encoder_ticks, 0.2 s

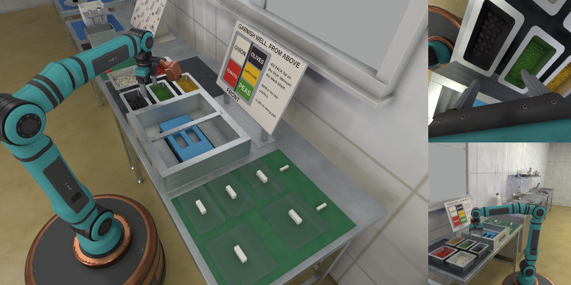R joints -51 -8 105 0 83 80, 385 393 135, 0 -1 -100, 49 87 0, 90. Base. Camera 430 -716 887, 15 68 -72, 98 -22 0
1471,1954,3246,2043,2994,2958,90,0,0,2048

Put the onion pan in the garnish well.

1397,1989,3211,2047,2992,3163,90,0,0,2048
